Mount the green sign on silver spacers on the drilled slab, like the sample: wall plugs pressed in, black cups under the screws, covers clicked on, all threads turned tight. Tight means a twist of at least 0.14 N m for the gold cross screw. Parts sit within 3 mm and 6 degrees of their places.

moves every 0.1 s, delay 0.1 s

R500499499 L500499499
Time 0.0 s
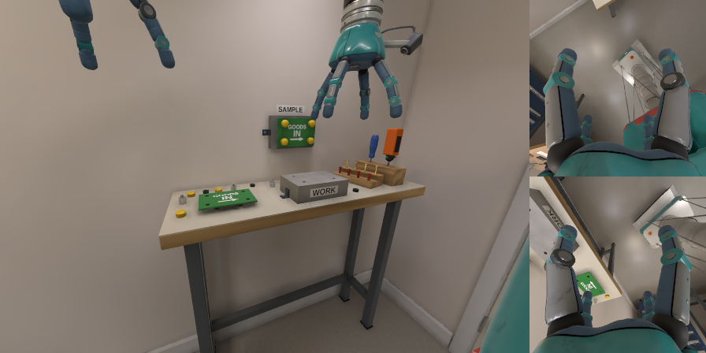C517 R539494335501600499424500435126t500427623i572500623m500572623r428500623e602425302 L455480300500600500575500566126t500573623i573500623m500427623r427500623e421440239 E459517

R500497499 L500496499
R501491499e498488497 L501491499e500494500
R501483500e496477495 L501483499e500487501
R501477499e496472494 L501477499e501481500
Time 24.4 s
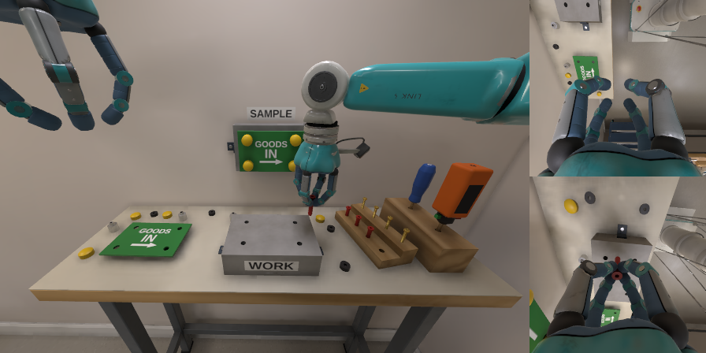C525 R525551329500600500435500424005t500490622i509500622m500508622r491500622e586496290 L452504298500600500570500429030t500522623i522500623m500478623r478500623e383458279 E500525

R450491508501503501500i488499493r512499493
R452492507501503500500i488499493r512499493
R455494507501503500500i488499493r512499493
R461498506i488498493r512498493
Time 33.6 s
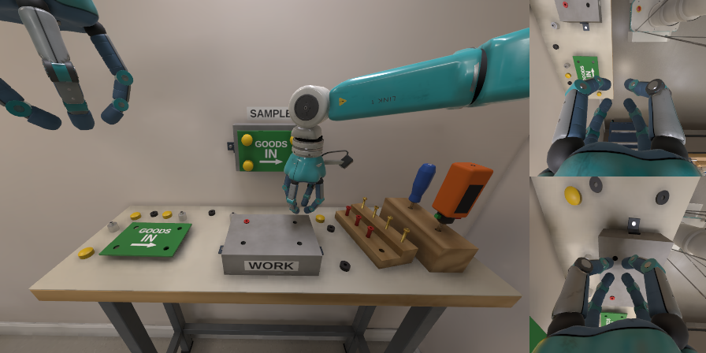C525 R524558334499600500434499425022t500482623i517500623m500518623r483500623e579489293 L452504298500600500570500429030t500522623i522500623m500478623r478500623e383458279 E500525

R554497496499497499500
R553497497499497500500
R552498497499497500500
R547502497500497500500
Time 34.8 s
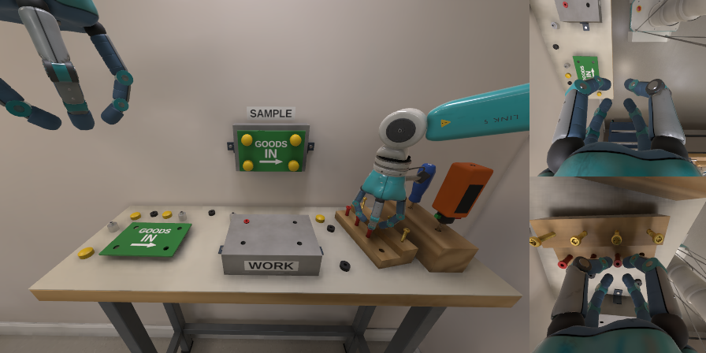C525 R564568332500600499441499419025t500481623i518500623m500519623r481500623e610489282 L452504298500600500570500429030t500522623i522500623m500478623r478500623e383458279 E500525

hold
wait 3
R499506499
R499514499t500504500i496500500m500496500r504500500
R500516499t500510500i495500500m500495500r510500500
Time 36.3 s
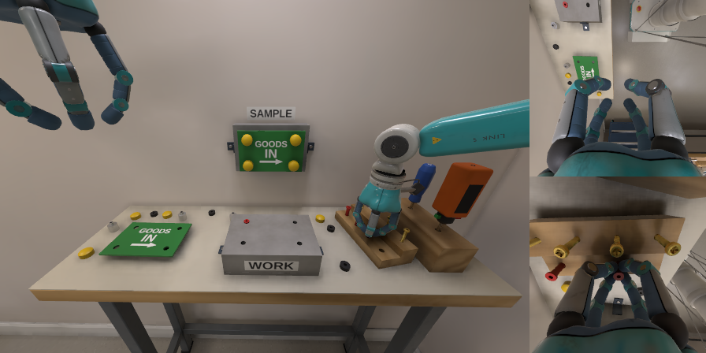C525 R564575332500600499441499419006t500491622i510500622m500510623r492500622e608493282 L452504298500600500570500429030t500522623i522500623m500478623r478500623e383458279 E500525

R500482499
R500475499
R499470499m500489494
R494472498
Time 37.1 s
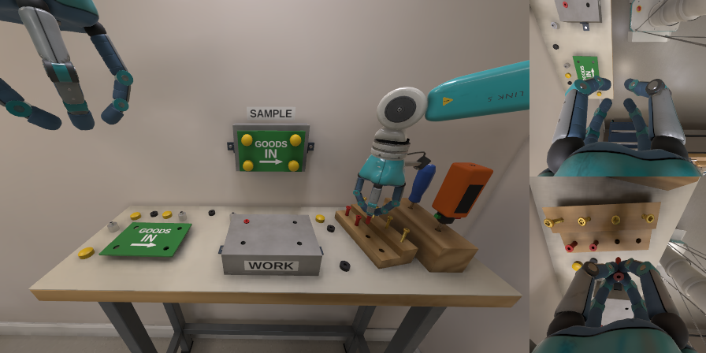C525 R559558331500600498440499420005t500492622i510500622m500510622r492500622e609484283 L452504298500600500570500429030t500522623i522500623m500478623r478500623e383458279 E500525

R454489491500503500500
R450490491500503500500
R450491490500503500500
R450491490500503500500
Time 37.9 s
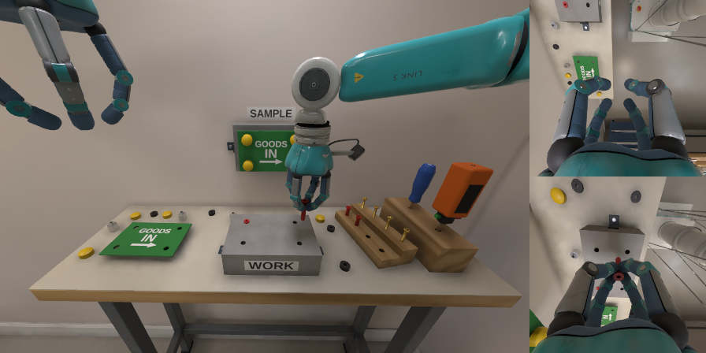C525 R520550324501600498433499426005t500492622i510500622m500510622r492500622e582484293 L452504298500600500570500429030t500522623i522500623m500478623r478500623e383458279 E500525

R452492490501503500500
R457496491500503501500
R465501493500502501500
R476507495
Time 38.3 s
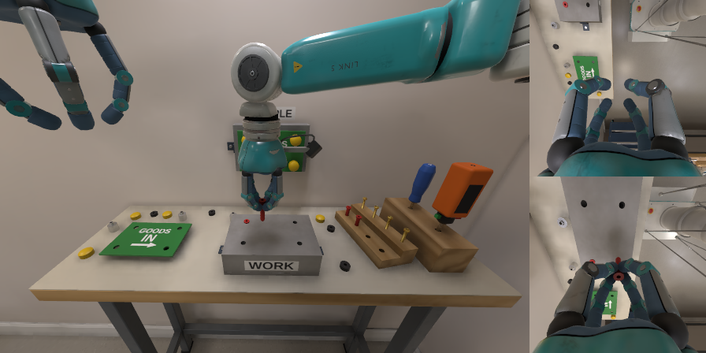C525 R497547320500600498429499429005t500492622i510500622m500510622r492500622e564483294 L452504298500600500570500429030t500522623i522500623m500478623r478500623e383458279 E500525

R484511497501501500500
R492515498
R497516498500501500500
R500511499
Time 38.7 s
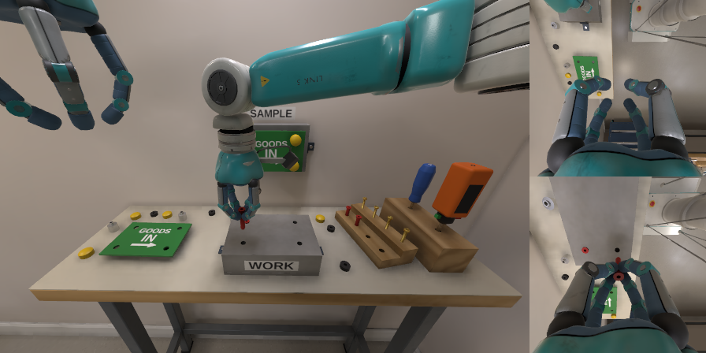C525 R489551319500600499428500430005t500492622i510500622m500510622r492500622e555486293 L452504298500600500570500429030t500522623i522500623m500478623r478500623e383458279 E500525

R501506499
R500504499
R500503499
Rm501489495
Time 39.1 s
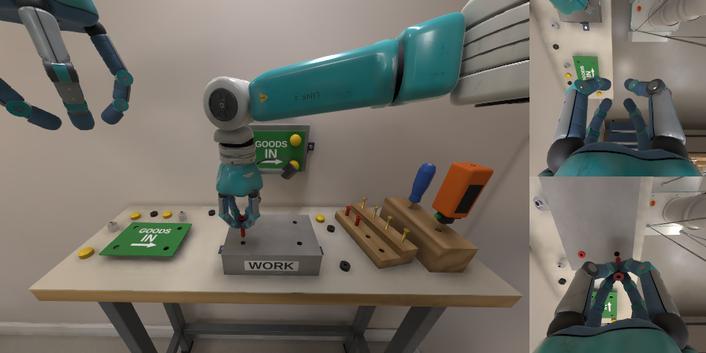C525 R489557319500600499428499431005t500492622i510500622m500510622r492500622e554489292 L452504298500600500570500429030t500522623i522500623m500478623r478500623e383458279 E500525

Rm501489495
Rm501489494
Rm501489494
Rm501489494
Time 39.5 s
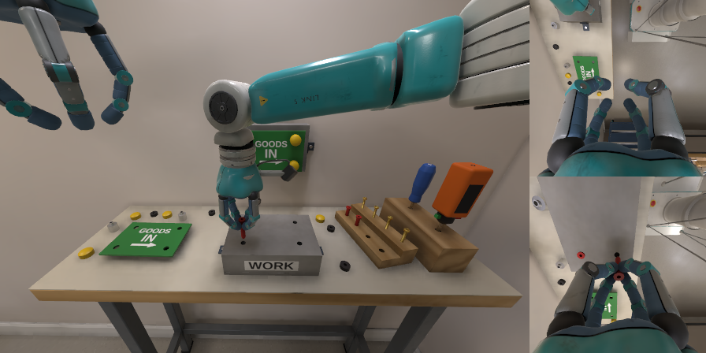C525 R489557319500600499428499431005t500492622i510500622m500510623r492500622e554489292 L452504298500600500570500429030t500522623i522500623m500478623r478500623e383458279 E500525

Rm501489494
Rm501489494
Rm501489494
R500500499m502489494
R499505500499500501500m502489494
R499510501m502489494
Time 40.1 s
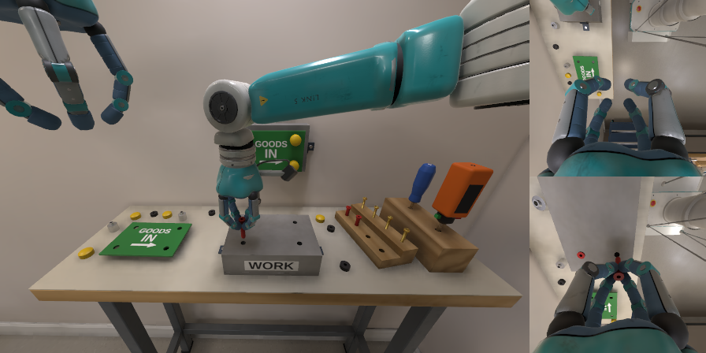C525 R489557319500600499428499431005t500492622i510500622m500510623r492500622e554489292 L452504298500600500570500429030t500522623i522500623m500478623r478500623e383458279 E500525

R500510501500500501500m502489494
R500509500m502489494
R500509499m502489494
R499509499m502489494
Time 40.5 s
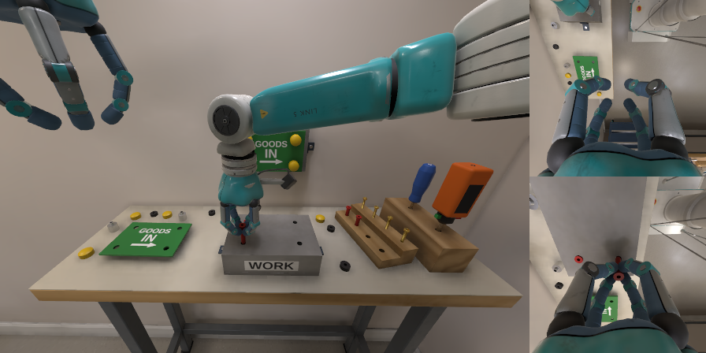C525 R489561319499600498428498431005t500492622i510500622m500510623r492500622e554492291 L452504298500600500570500429030t500522623i522500623m500478623r478500623e383458279 E500525

R500509499m502489494
R501508499500503500500m502489494
R501504499500520500500m502489494
R501503499500539500500m502489494
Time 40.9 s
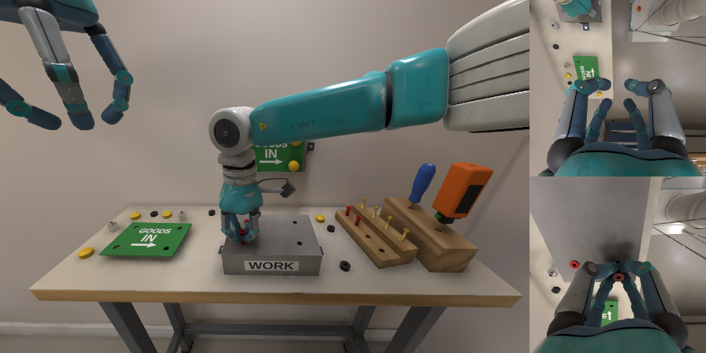C525 R488566319499600498427498432005t500492622i510500622m500510623r492500622e553494291 L452504298500600500570500429030t500522623i522500623m500478623r478500623e383458279 E500525

R501502499500547501500m502489494
R501502499500542501500m502489494
R500502499500509500500m502489494
R500501499500472499500m502490494
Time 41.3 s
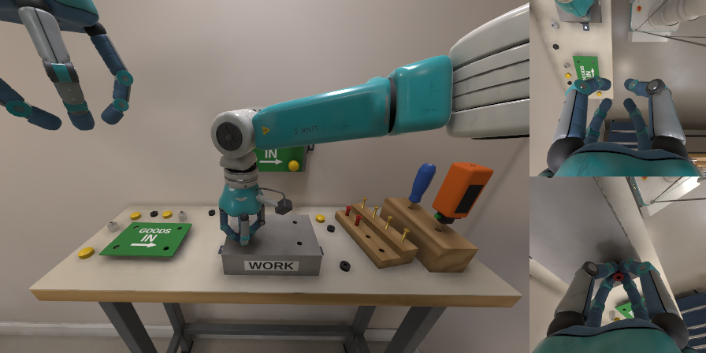C525 R489567319497600499401497485005t500492622i510500622m500509622r492500622e554495290 L452504298500600500570500429030t500522623i522500623m500478623r478500623e383458279 E500525

R500502499500455499500m502490494
R500502500500452500500m502490494
R499501499500451500500m502490494
R499501499500457499500m502490495
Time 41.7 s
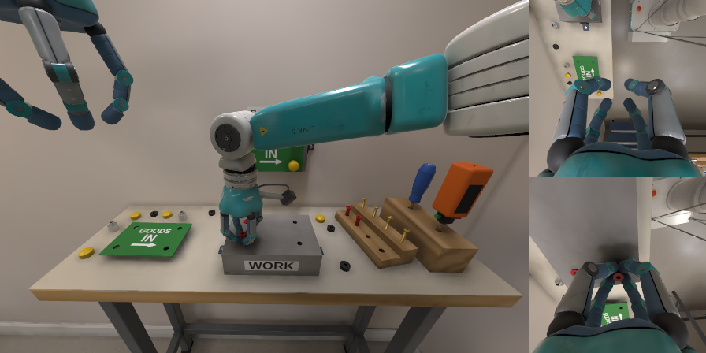C525 R488567319498600498423498436005t500492622i510500622m500510622r492500622e553495290 L452504298500600500570500429030t500522623i522500623m500478623r478500623e383458279 E500525

R500501499500491500500m502489494
R501501499500524500500m502489494
R501501499500525500500m502488494r511501494
Ri489501494m502488494r511501494
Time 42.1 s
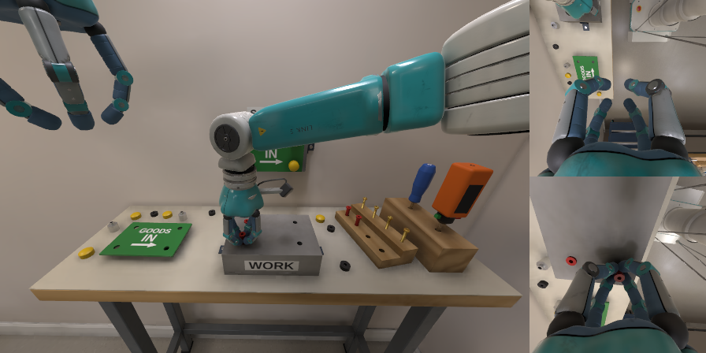C525 R488568320499600498435498424005t500492622i510500622m500511623r492500622e552494290 L452504298500600500570500429030t500522623i522500623m500478623r478500623e383458279 E500525

Ri489501494m502488494r511501494
Ri488501494m502488494r510501494
Rt500505497i491501495m502491495r508501495
R500499499t500502500i497500499m501497499r503500499
R500498499t500499500i501500500m500501500r499500500
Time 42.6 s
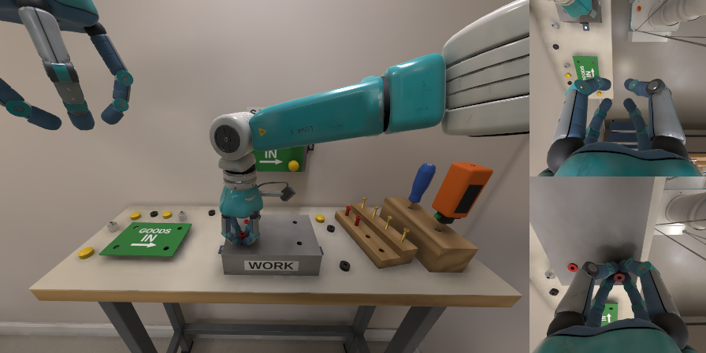C525 R488568320499600498428498430005t500492622i510500622m500510622r492500622e552494290 L452504298500600500570500429030t500522623i522500623m500478623r478500623e383458279 E500525

R500498499t500498500i502500500m500502500r498500500
R500498499t500497500i503500500m500503500r497500500
R500497499t500496500i504500500m500504500r496500500
R500495499t500493500i506500500m500506500r492500500
R500491499t500493500
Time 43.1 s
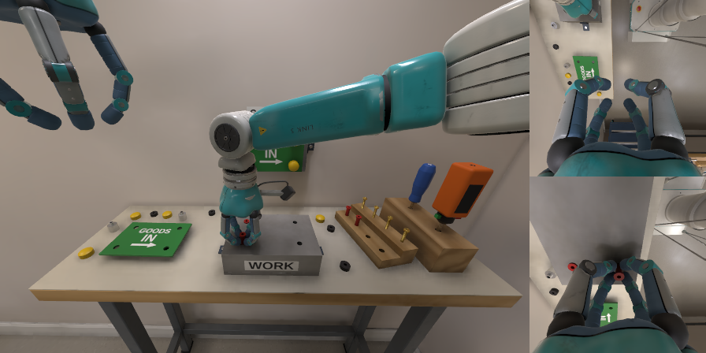C525 R488567319499600498428498430012t500489622i514500623m500514623r489500622e552494290 L452504298500600500570500429030t500522623i522500623m500478623r478500623e383458279 E500525

R500487498r494500501
R500486498
R500487498t500503501i497500501m500497501r503500501
R500491499m500496500
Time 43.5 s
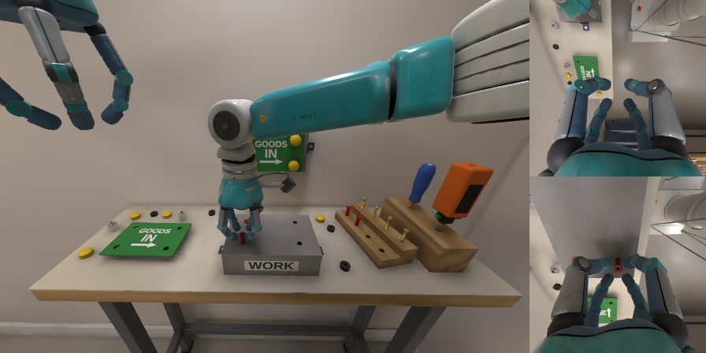C525 R488562319499600498428498430023t500482622i518500623m500518623r482500623e554492291 L452504298500600500570500429030t500522623i522500623m500478623r478500623e383458279 E500525

R500495499t500504500i495500500m500495500r505500500
Rt500505500i494500500m500494500r506500500
Rt500505500i494500500m500495500r506500500
Rt500505500i494500500m500495500r506500500
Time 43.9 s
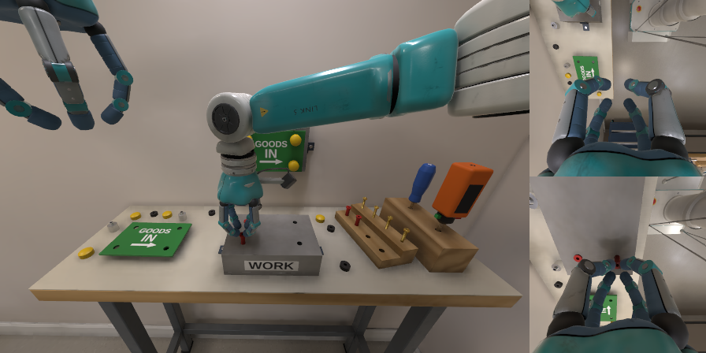C525 R488561319499600498428498430014t500486623i514500623m500514623r487500623e554491292 L452504298500600500570500429030t500522623i522500623m500478623r478500623e383458279 E500525

R500501499t500505500i494500500m500494500r506500500
R500504499t500505500i494500500m500495500r506500500
R500508499t500505500i494500499m500494500r506500499
R500509499t500502499i496500498m500496498r504500498
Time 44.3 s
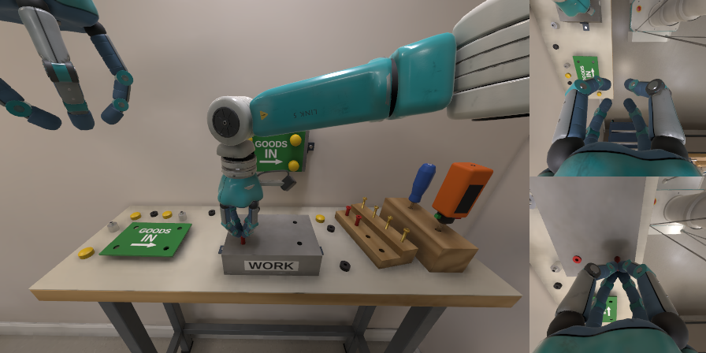C525 R488562319499600498428498430003t500492624i508500625m500508624r492500625e554491291 L452504298500600500570500429030t500522623i522500623m500478623r478500623e383458279 E500525

R501512499t500507497i490500495m500490495r510500495
R501515499t500510494i484500491m500485491r516500491
R501517499t500512494i482500490m500483491r518500490
R501517499m500484490
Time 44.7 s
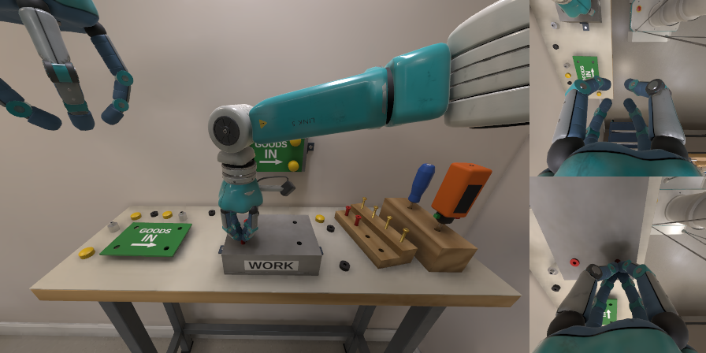C525 R488565319499600498428498430000t500494624i508500624m500507624r493500624e553493291 L452504298500600500570500429030t500522623i522500623m500478623r478500623e383458280 E500525

R501516499
R500512499
hold
hold
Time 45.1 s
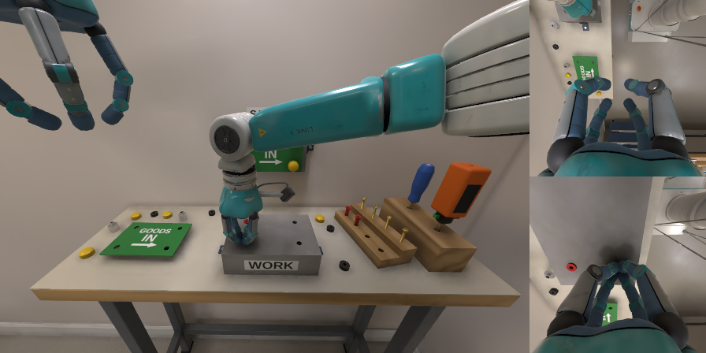C525 R488568320498600498428498430000t500494624i508500624m500507624r493500624e552495291 L452504298500600500570500429030t500522623i522500623m500478623r478500623e383458280 E500525

R500504499
R501498499
R502491500
R504483500
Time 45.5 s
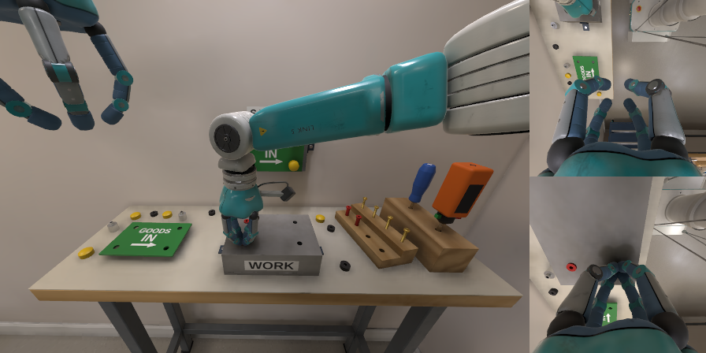C525 R488567319499600498428498430000t500494624i507500625m500507624r493500625e553494290 L452504298500600500570500429030t500522623i522500623m500478623r478500623e383458279 E500525

R509480501500499500500t500510494m500485491
R515483504
R526487508500498500500t500505496i490500493m500491494r510500493
R535490511500497500500t500495498i502500497m500503498r498500497
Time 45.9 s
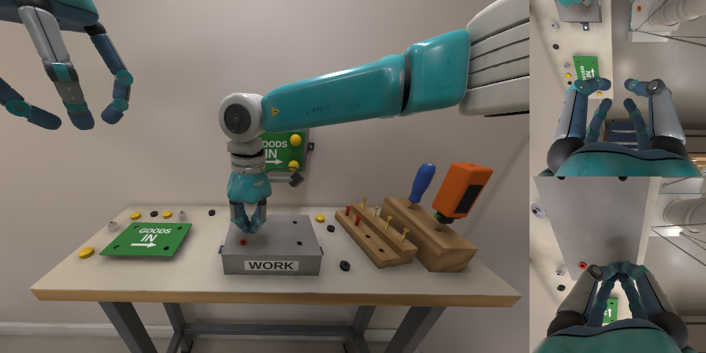C525 R494560321499600498429498429000t500494624i507500624m500506623r493500624e558490292 L452504298500600500570500429030t500522623i522500623m500478623r478500623e383458279 E500525

R542494513500497500500t500488500i511500499m500511500r489500499
R546496514500497500500i511500499m500512500r489500499
R547497514500497500500t500492501i509500501
R547497514500497499500
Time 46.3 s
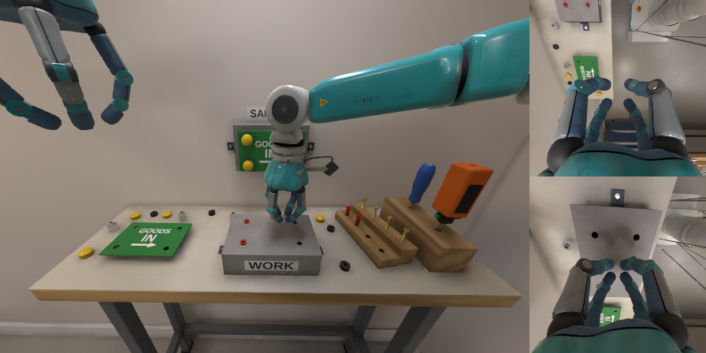C525 R513558327499600498433498426019t500483623i515500622m500515623r485500623e573488294 L452504298500600500570500429030t500522623i522500623m500478623r478500623e383458279 E500525

R547497515500497499500
R547498515500497500500
R547498515501497500500i501500500
R547497514501498499500
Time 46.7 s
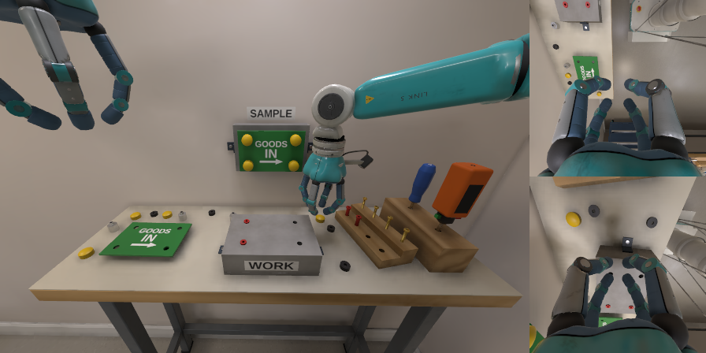C525 R533558334499600498436498423024t500482623i518500623m500519623r482500623e588486292 L452504298500600500570500429030t500522623i522500623m500478623r478500623e383458279 E500525

R546498514500498499500
R545499514500497500500
R539503512500497500500
R531506510501498500500
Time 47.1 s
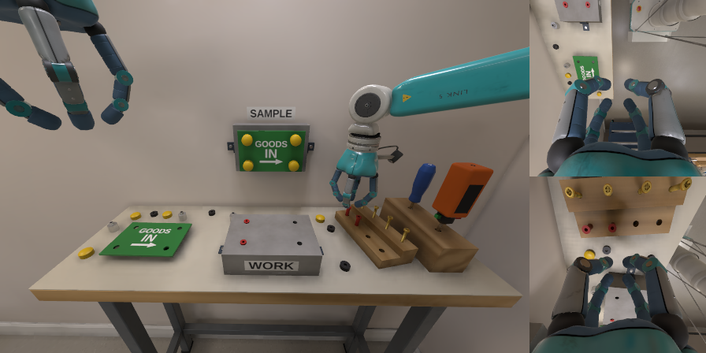C525 R551558339500600498439499421024t500482623i519500623m500519623r482500623e599485288 L452504298500600500570500429030t500522623i522500623m500478623r478500623e383458279 E500525

R521511506501498499500
R514514504
R506516502
R502516500
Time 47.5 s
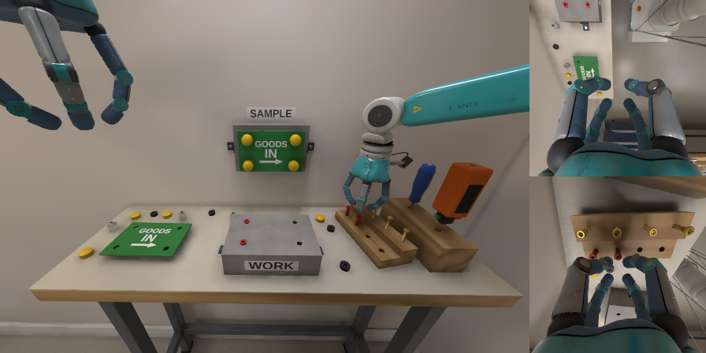C525 R562564343500600499441499419024t500482623i519500623m500519623r482500623e602487287 L452504298500600500570500429030t500522623i522500623m500478623r478500623e383458279 E500525

R500510499
hold
hold
hold
hold
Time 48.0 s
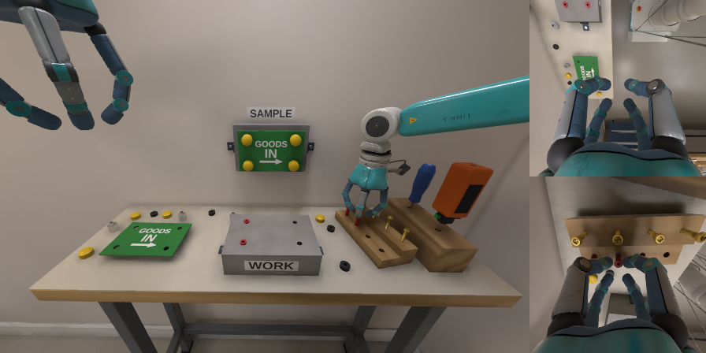C525 R562568343501600499441500419024t500482623i519500623m500519623r482500623e600490286 L452504298500600500570500429030t500522623i522500623m500478623r478500623e383458279 E500525

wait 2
R500507499
R500515498t500505500i496500500m500496500r503500501
R500516498t500506500i495500500m500490500r509500501
R500511499t500506500i495500500m500495500r504500500
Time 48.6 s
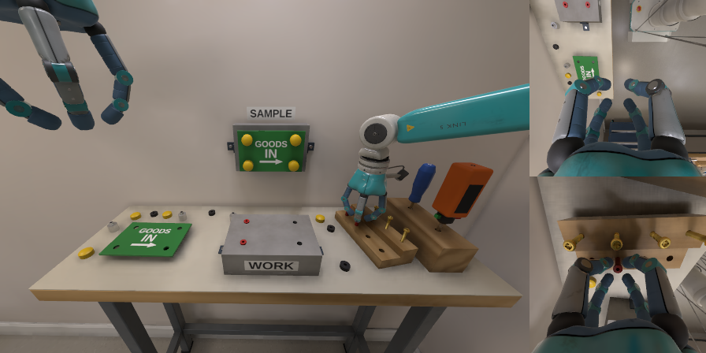C525 R562572343501600499441499419020t500484624i517500623m500517623r483500623e599492286 L452504298500600500570500429030t500522623i522500623m500478623r478500623e383458279 E500525

R500505499t500506500i494500500m500495500r506500500
Ri494500500m500496500r504500500
R500499499t500503498i496500498m500495498r505500498
Rt500506496i491500495m500490495r511500495
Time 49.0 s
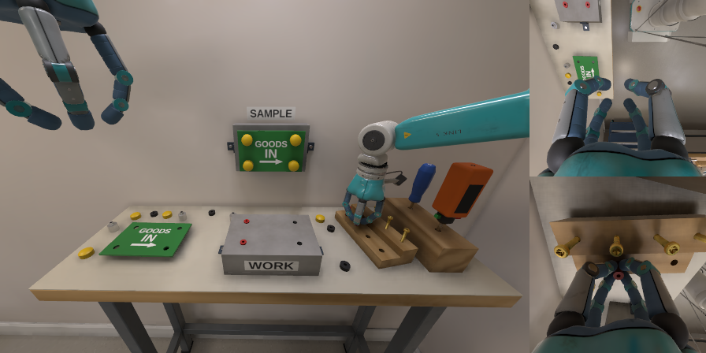C525 R562575343501600499441500419008t500490624i511500624m500511624r489500624e598494286 L452504298500600500570500429030t500522623i522500623m500478623r478500623e383458279 E500525

Rt500509495i489500493m500487493r513500493
R500497499i488500494
R500490499m500487493
R500482499
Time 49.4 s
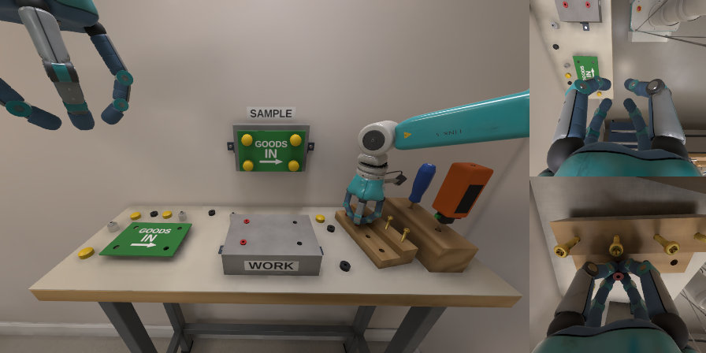C525 R562574343501600499441500419005t500492622i510500622m500509623r492500623e598494286 L452504298500600500570500429030t500522623i522500623m500478623r478500623e383458279 E500525

R500474499r512500493
R498469499
R494471498499501500500
R488475497499502500500
